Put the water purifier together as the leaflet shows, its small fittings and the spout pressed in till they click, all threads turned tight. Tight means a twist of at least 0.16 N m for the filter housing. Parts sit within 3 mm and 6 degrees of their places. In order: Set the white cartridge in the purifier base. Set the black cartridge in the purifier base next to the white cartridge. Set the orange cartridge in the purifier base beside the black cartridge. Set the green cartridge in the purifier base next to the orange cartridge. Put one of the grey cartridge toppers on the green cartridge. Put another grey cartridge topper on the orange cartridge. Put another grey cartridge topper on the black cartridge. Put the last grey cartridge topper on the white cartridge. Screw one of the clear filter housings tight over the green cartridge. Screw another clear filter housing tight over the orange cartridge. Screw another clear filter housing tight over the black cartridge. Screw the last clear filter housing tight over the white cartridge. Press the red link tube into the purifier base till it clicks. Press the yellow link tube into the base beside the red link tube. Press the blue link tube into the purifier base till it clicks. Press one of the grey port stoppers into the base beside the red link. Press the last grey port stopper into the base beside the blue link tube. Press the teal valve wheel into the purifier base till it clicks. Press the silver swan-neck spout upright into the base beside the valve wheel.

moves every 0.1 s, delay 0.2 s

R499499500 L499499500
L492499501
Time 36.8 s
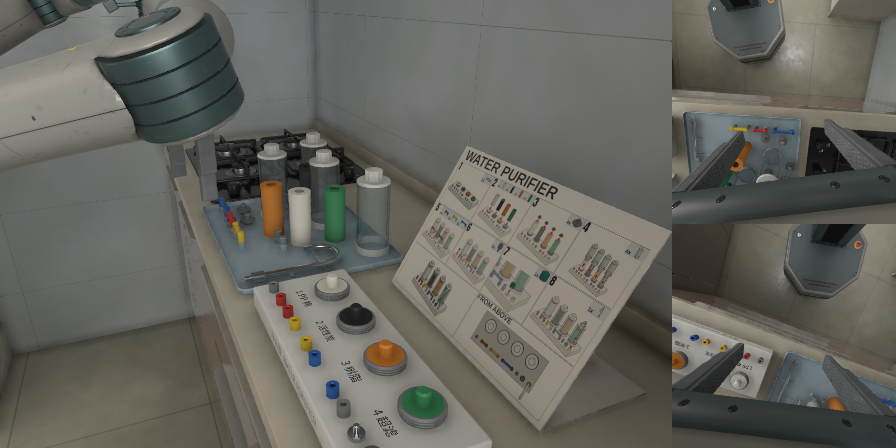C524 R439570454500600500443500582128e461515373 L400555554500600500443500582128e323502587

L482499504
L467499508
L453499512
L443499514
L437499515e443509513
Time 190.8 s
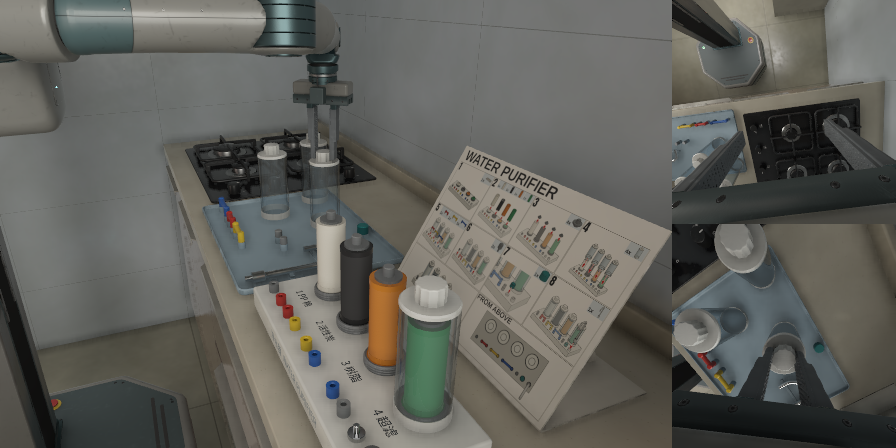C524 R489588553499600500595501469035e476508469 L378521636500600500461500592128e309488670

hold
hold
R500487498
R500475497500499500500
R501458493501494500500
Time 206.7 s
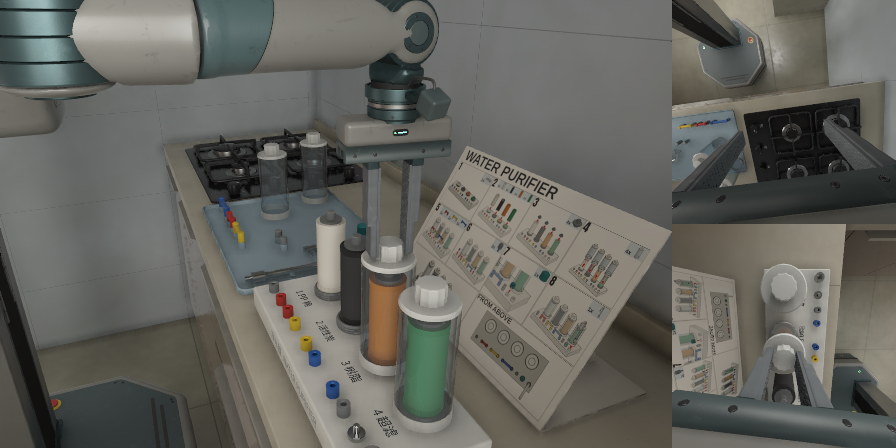C524 R514576406500600500400500496034e437505371 L379521635500600500461500592128e309488670

R498499501500550499500e501498501 Le503500500
R498499501500529499500
hold
hold
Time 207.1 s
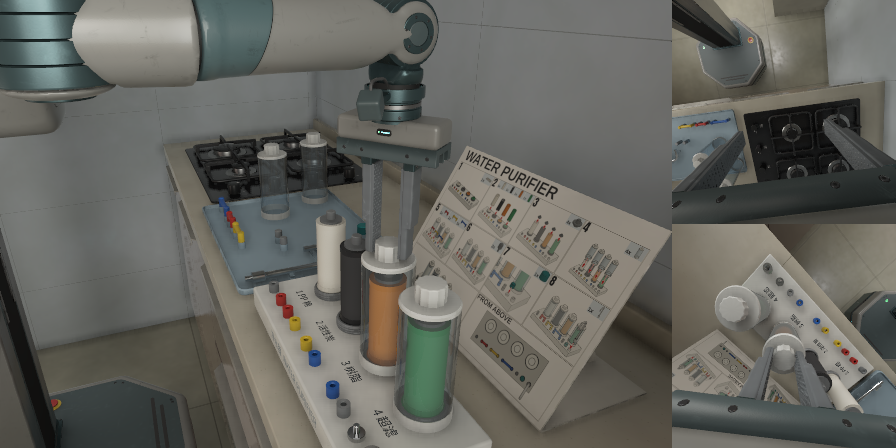C524 R514576406500600500420500560034e437505371 L379521635500600500461500592128e309488670

hold
hold
R499499501500500499515
hold
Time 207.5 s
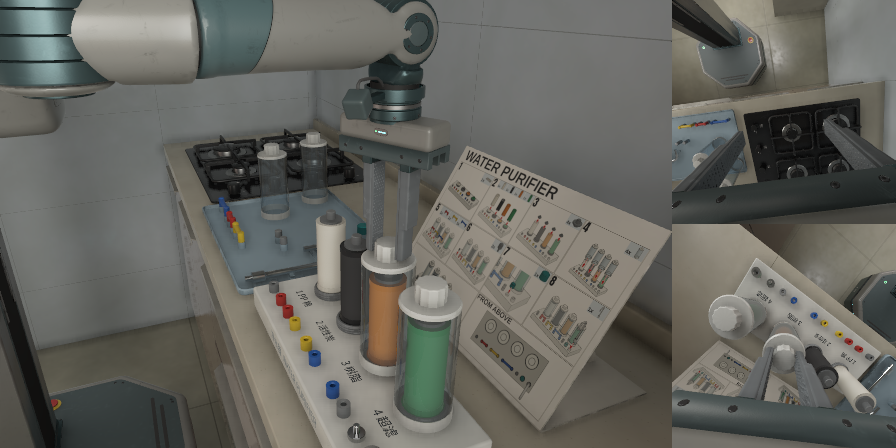C524 R514576406500600500424500565034e436505371 L379521635500600500461500592128e309488670

R499499501
R499499500500499500500
R499499500500487500500
R499499500500466500500
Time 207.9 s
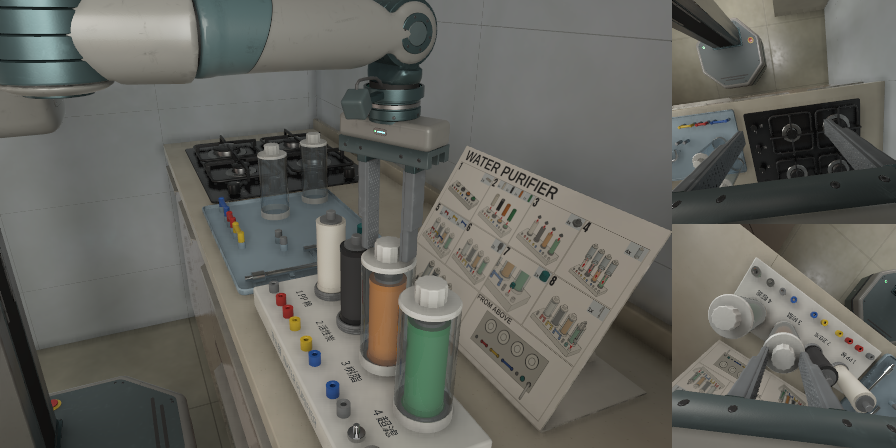C524 R514576406500600500424500565049e436505371 L378521635500600500461500592128e309488670

R499499500500447500500
R498499500500434500500
R499498500500429500500
R499498500500428500500
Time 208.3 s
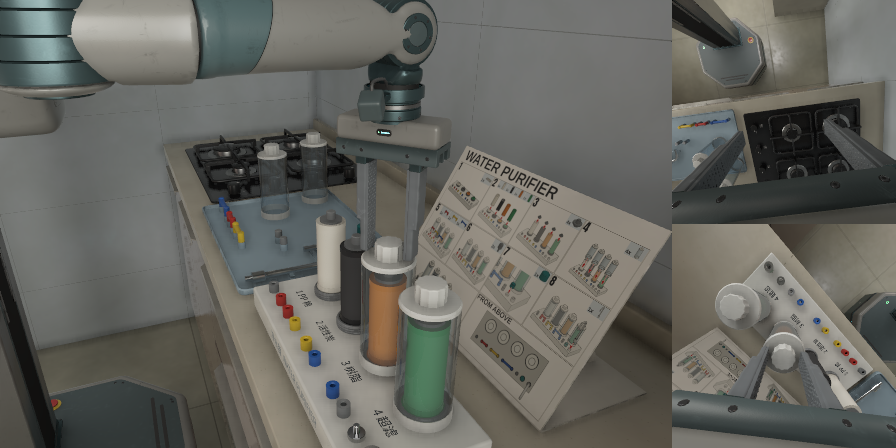C524 R514576406500600500406500534049e437506371 L378521635500600500461500592128e309488670

R499499500500427500500e501498501
R499499500500427499500
R499499500500427499500
R499499500500427499500
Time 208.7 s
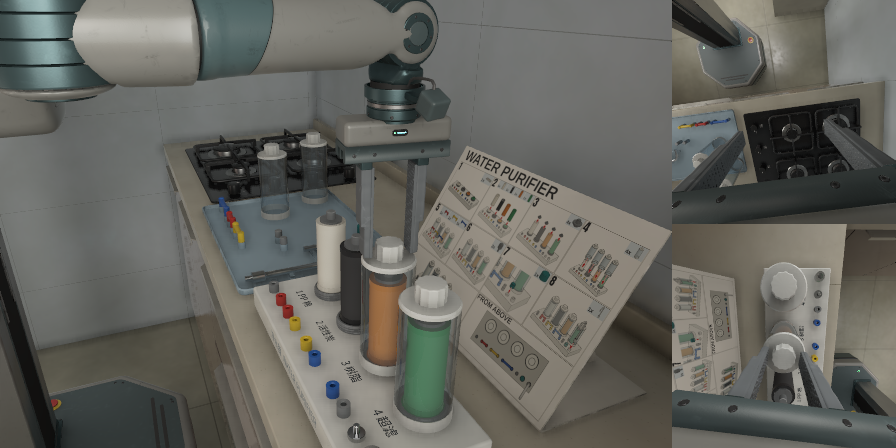C524 R514576406500600500410500457049e437505371 L379521635500600500461500592128e309487670

R498499500500427500500
R498499500500427500500
R499499500500427500500
R499498500500427500500e502498502 Le501501500
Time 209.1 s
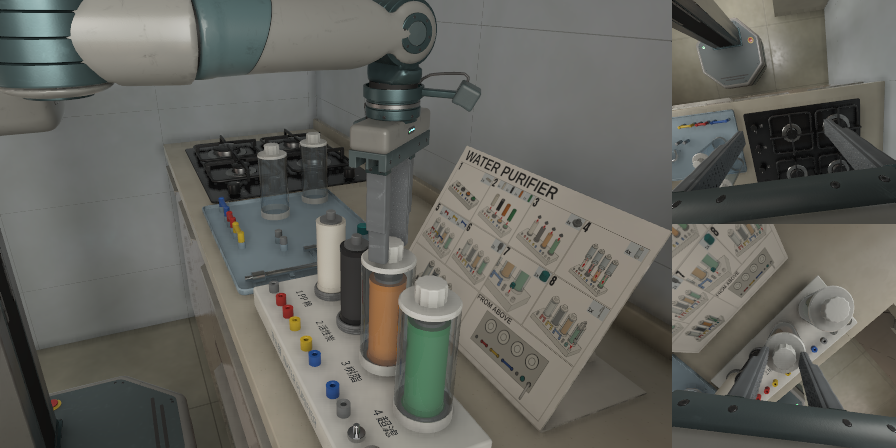C524 R514576406500600500468500405049e436506371 L378521635500600500461500592128e309487670

R499499500500427500500
R499499500500427500500
R499498500500427500500
R499499500500427500500
